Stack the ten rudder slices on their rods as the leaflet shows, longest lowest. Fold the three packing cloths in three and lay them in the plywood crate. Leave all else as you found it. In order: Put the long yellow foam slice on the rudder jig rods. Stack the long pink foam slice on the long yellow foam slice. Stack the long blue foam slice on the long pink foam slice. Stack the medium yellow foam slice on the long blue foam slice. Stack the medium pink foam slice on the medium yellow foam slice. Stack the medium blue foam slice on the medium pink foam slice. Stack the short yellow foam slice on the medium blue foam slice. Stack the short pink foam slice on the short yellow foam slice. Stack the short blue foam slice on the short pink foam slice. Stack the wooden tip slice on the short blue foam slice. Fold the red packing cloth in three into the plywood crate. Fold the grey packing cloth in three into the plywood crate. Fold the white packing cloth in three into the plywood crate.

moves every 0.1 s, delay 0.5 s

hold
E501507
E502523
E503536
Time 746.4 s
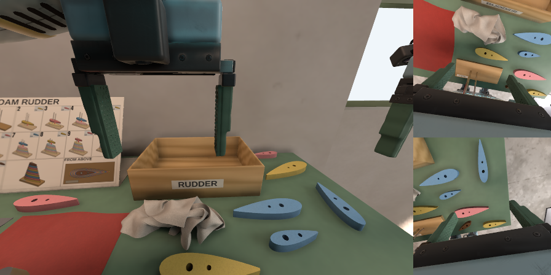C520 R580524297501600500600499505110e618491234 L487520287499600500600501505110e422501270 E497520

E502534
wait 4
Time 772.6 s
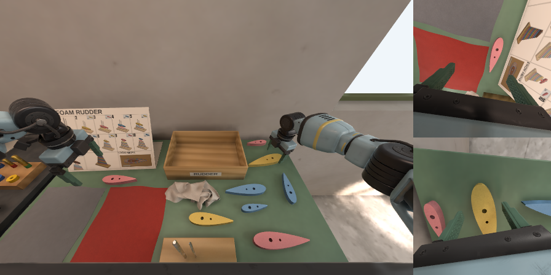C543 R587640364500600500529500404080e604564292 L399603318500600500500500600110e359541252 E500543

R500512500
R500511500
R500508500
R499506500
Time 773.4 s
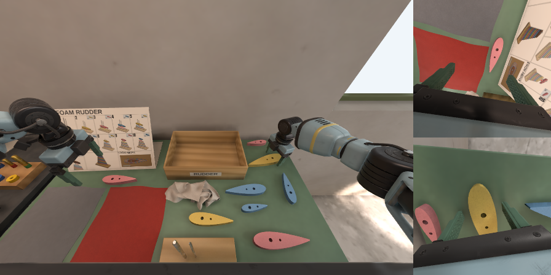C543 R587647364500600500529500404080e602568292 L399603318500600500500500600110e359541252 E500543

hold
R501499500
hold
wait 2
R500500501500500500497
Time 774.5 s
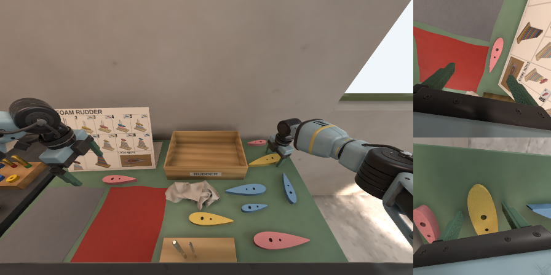C543 R587647364500600500529500404077e601568292 L399603318500600500500500600110e359541252 E500543

hold
R500500500500500500497
hold
R500500500500500500497
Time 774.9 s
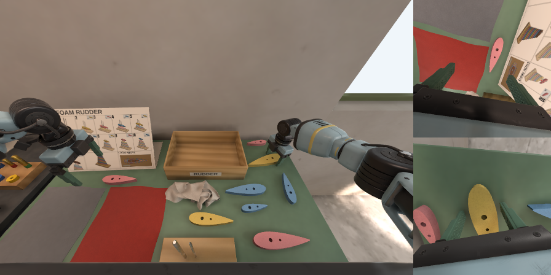C543 R587647364500600500529500404073e601568292 L399603318500600500500500600110e359541252 E500543

hold
R500500500500500500497
hold
R500500500500500500497
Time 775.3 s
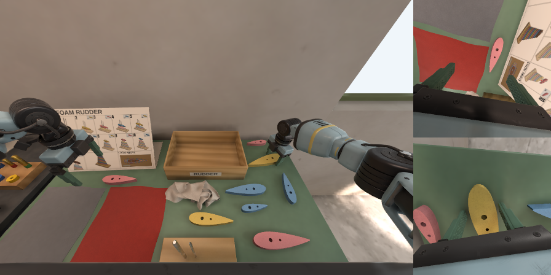C543 R587647364500600500529500404067e601568292 L399603318500600500500500600110e359541252 E500543

hold
R500500500500500500497
hold
R500500500500500500497
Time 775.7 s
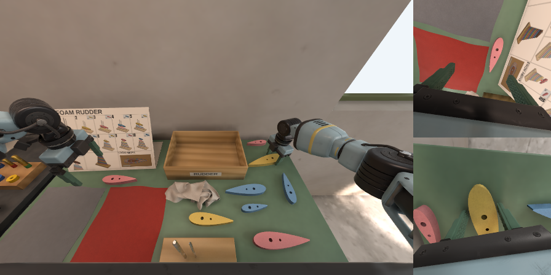C543 R587647364500600500529500404061e601568292 L399603318500600500500500600110e359541252 E500543

hold
R500500500500500500497
hold
hold
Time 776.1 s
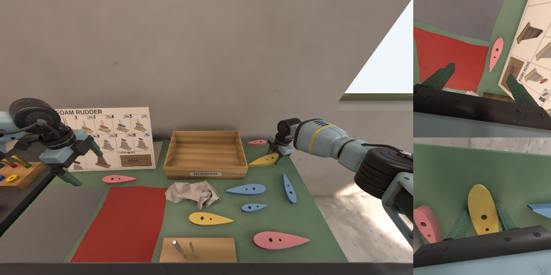C543 R587647364500600500529500404055e601568292 L399603318500600500500500600110e359541252 E500543

R500500499500500500497
hold
hold
hold
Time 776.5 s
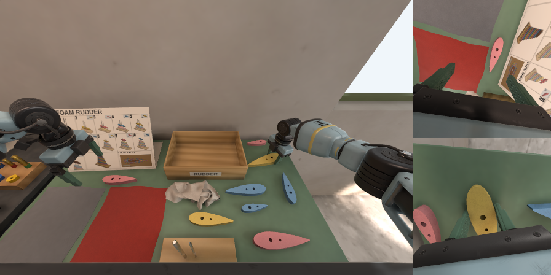C543 R587647364500600500529500404049e601568292 L399603318500600500500500600110e359541252 E500543

R500494500
R500486500
R500475500e508484500
R499468499500499500500e510480499
R498463495499497500500 L500500500
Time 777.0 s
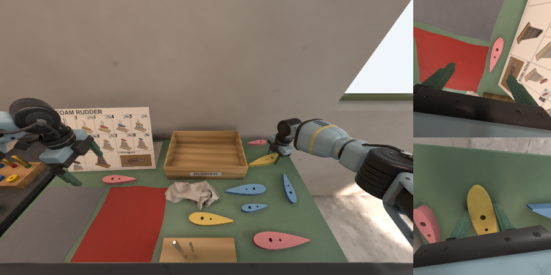C543 R587647364500600500529500404047e602568292 L399603318500600500500500600110e359541252 E500543

R497462491499493500500
R496462488500490500500
R495463485500488500500
R494466484499487500500
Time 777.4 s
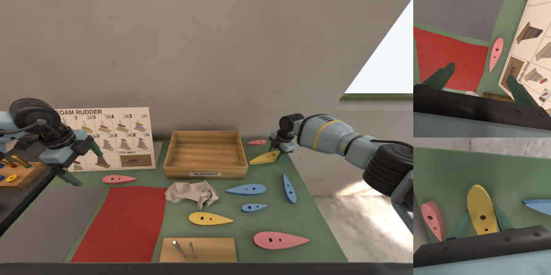C543 R587638364500600501529501404047e605563292 L399603318500600500500500600110e359541252 E500543

R494470485499488500500e512484492
R496479489499492500500e508487495
R498487493499495500500
R499494497
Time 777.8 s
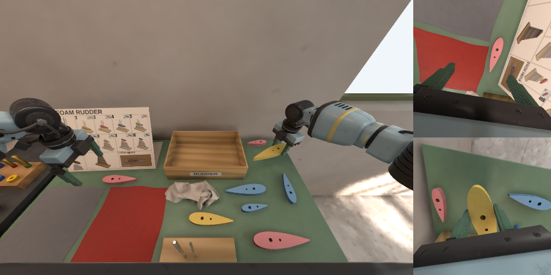C543 R585621359501600501542500409047e612555288 L399603318500600500500500600110e359541252 E500543

R500497500
R500500500
hold
hold
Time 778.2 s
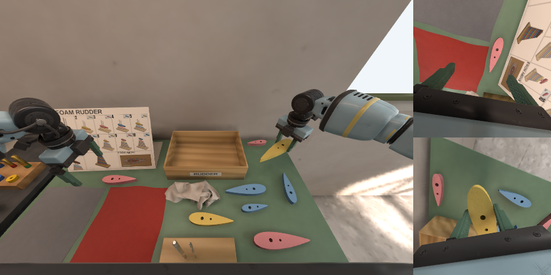C543 R584611354501600500553499415047e616549285 L399603318500600500500500600110e359541252 E500543

B499500500
B497500500
B496500500
B495500500
B493500500
B492500500
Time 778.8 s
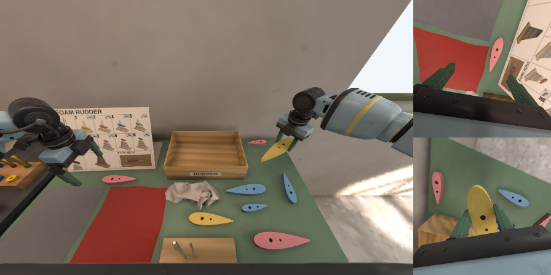C543 R584611354501600499554499416047e616549285 L399603318500600500500500600110e359541252 E500543

B491500500
B490500500
B490500500
B490500500
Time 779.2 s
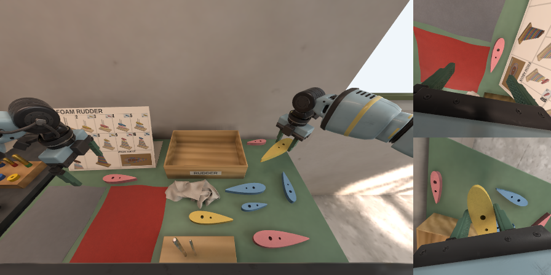C543 R584611354501600499554499416047e616549284 L399603318500600500500500600110e359541252 E500543

B490500500
B490500500
B491500500
B492500500
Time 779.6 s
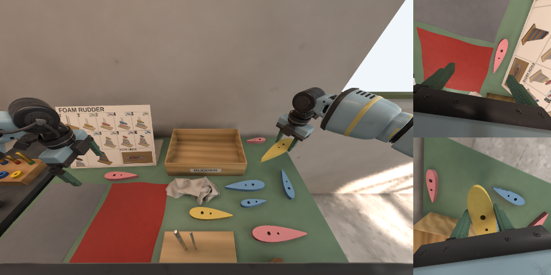C543 R584611354501600499554499416047e616549284 L399603318500600500500500600110e359541252 E500543

B493500500
B494500500
B496500500
B497500500
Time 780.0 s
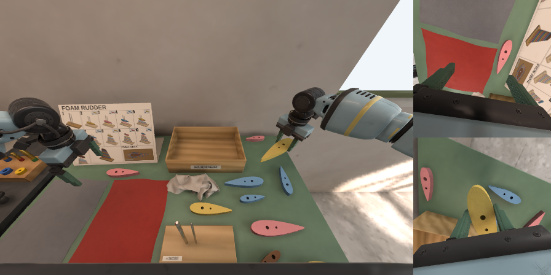C543 R584611354501600499554499416047e616549285 L399603318500600500500500600110e359541252 E500543

hold
hold
B498500500
B495500500
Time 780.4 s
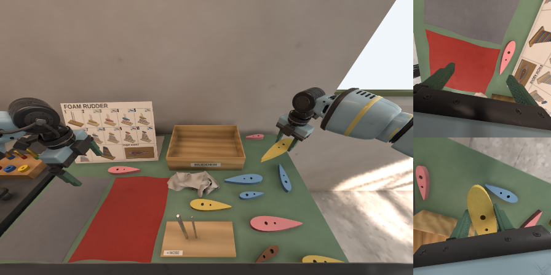C543 R584611354501600499554499416047e616549285 L399603318500600500500500600110e359541252 E500543

B493500500
B492500500
B490500500
B490500500
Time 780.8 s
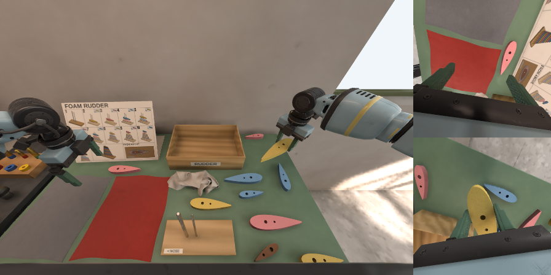C543 R584611354501600499554499416047e616549285 L399603318500600500500500600110e359541252 E500543

B490500500
B490500500
B491500500
B492500500
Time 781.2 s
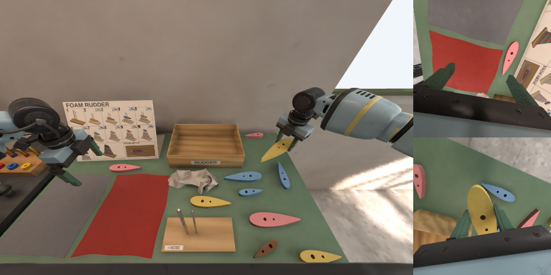C543 R584611354501600499554499416047e616549284 L399603318500600500500500600110e359541252 E500543

B493500500
B494500500
hold
B499500500
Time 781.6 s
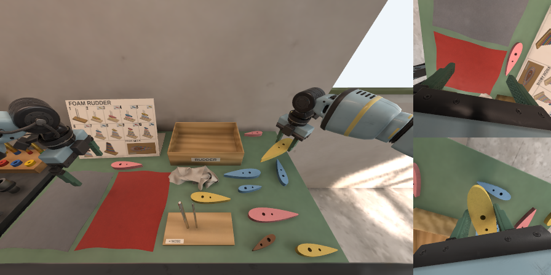C543 R584611354501600499554499416047e616549285 L399603318500600500500500600110e359541252 E500543

hold
hold
hold
hold
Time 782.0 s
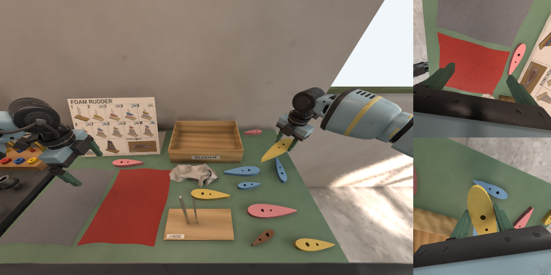C543 R584611354501600500554499416047e616549285 L399603318500600500500500600110e359541252 E500543

hold
hold
R497499499500497500500
R493496497500494500500
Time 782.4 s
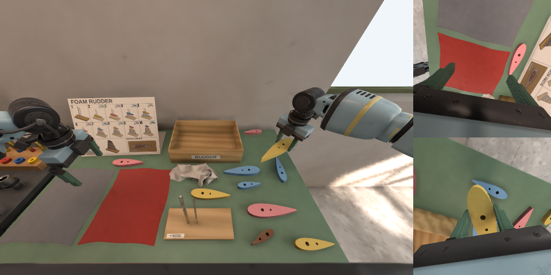C543 R584611354501600499554499416047e616549285 L399603318500600500500500600110e359541252 E500543

R488493494500490500500
R484492492500486500500
R482491491500484500500
R480490491500483500500
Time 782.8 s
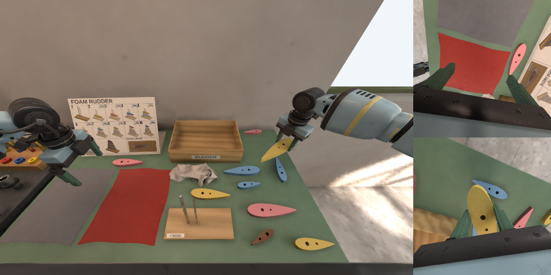C543 R583611354501600499555499417047e616549285 L399603318500600500500500600110e359541252 E500543

R480489491500482500500
R480489491500482500500
R480490490500482501500
R479491490499482501500e496493503
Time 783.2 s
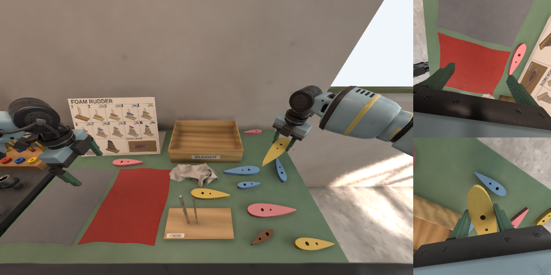C543 R577607351501600500570499428047e616548285 L399603318500600500500500600110e359541252 E500543

R480490491499482500500
R480489491500483500500
R480490490500483500500
R480490490500482500500
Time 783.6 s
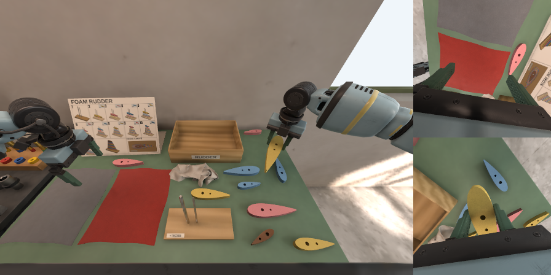C543 R568603347501600500586500450047e615547286 L399603318500600500500500600110e359541252 E500543

R480490491500482500500
R480490491500483500500
R479490491500483500500
R479490491499482500500
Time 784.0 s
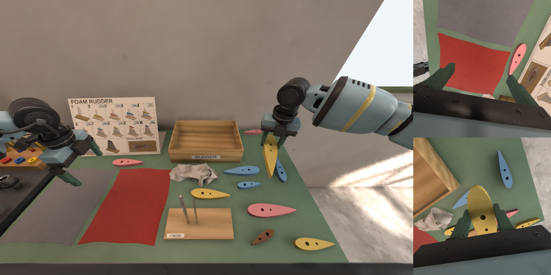C543 R559598343501600500597499474047e613544288 L399603318500600500500500600110e359541252 E500543

R479491490499482500500
R479492490500482501500e491493505
R478492490500483501500
R478491491500483500500
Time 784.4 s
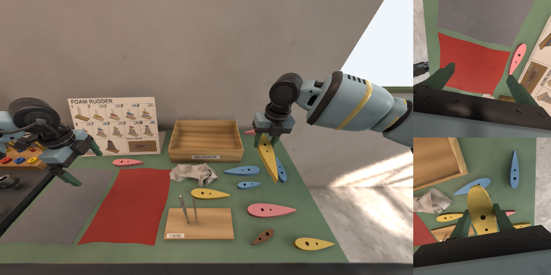C543 R551594339501600500600499500047e610542290 L399603318500600500500500600110e359541252 E500543

R477492490500482500500
R476492490500482500500
R476493490500482500500
R476493490500483500500
